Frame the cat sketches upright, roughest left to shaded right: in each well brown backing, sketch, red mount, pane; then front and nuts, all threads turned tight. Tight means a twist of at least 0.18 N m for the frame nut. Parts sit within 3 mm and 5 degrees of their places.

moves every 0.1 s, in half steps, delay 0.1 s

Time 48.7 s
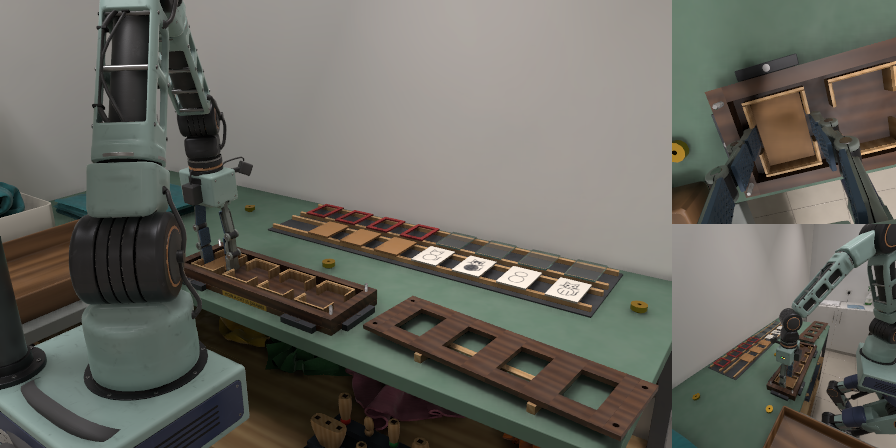C519 R441614535503600503579499438062e439486466

R537442494
R569446490
R592468487
R605488483497500501500
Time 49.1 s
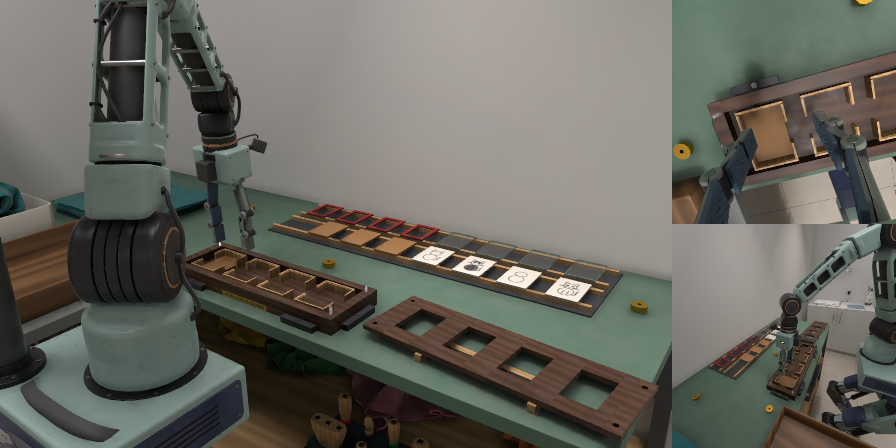C519 R452602533503600503579500438070e442483459

R609498483
R609500483
R609502483
R609500483
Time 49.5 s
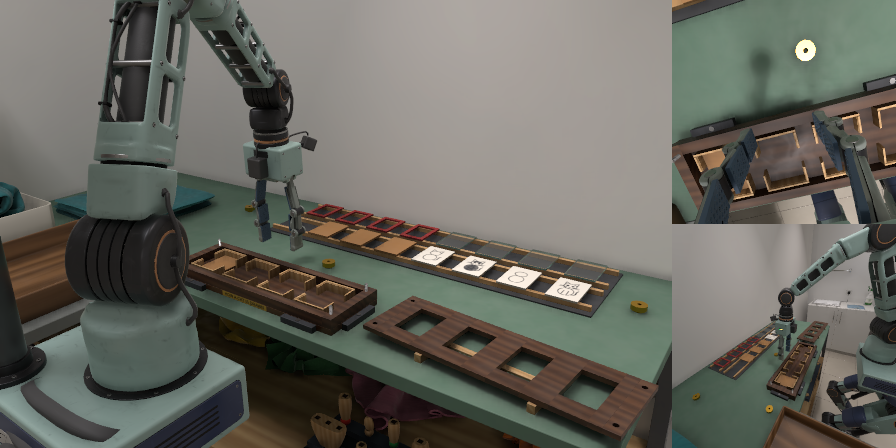C519 R475602529502600502579500438070e449483458

R609500483
R609500483498500499500
R607500482
R607500482500500500500
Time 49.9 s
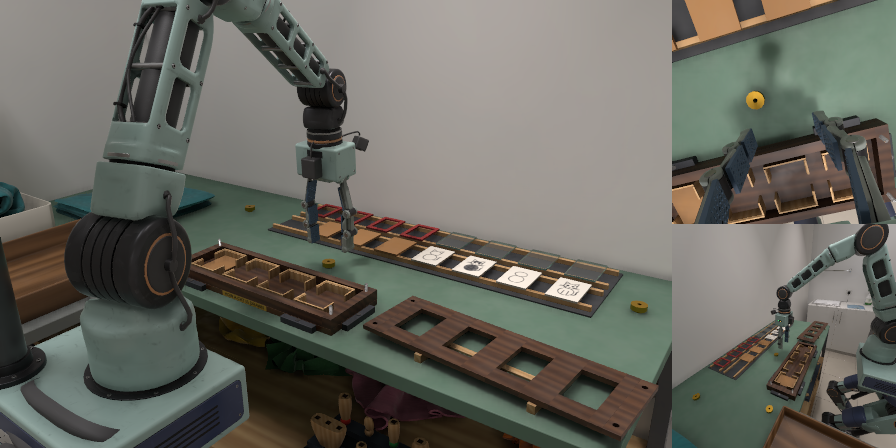C519 R499602525501600501579500438070e458485460

R609500483500500500500
R611500484
R607502482
R607500482498500499500
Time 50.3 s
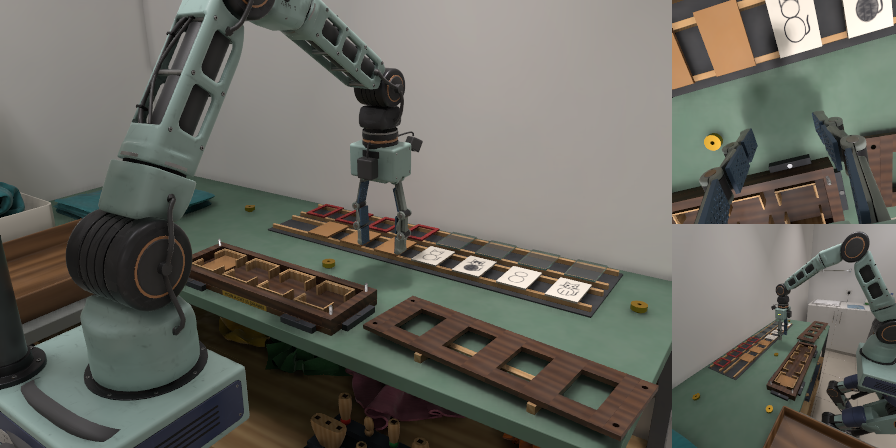C519 R523602521501600501579500438070e469490463

R609500483
R609502483
R607500482
R607500482500500500500
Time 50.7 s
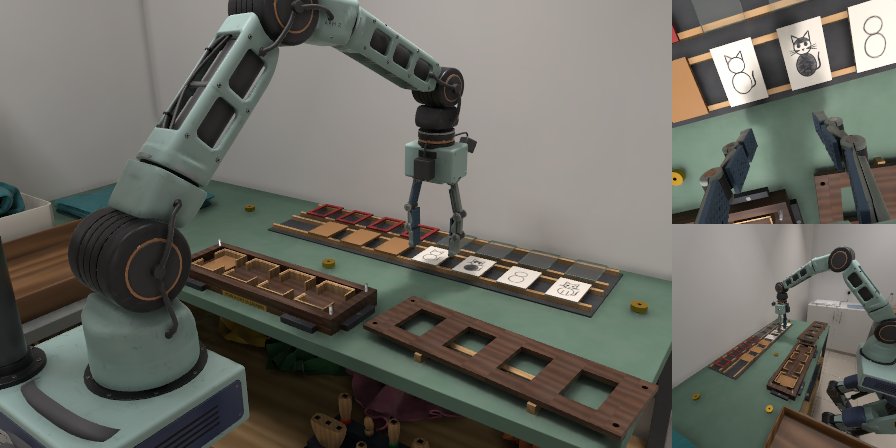C519 R547602517500600500579500438070e482498465

R609502483
R607506482
R605510483
R592514487
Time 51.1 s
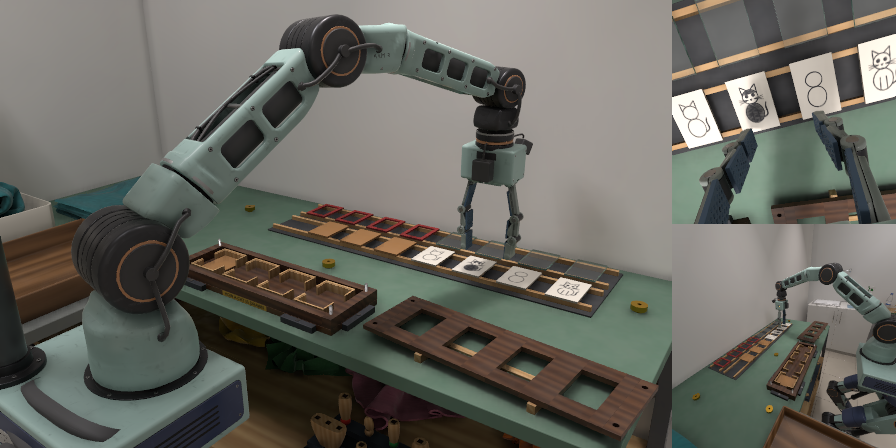C519 R571602513499600500579501438070e497512467

R567522491
R539522495
R518512499
hold
